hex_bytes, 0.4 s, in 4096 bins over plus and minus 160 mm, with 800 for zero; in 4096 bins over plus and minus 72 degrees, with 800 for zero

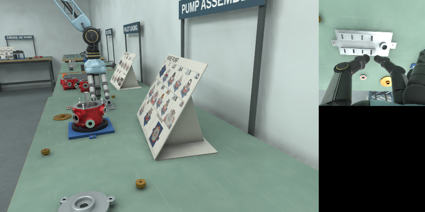R -313 269 1141, 0 100 -1, 34 -1 -94, 11, tips 0 -18 176, 30 125 157, 0 16 178, -30 122 159. Base. Camera 338, -1 28 96, 100 2 0

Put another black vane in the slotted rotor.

80B7EF861800800800EDD800800800800800800800800800800800800800800800
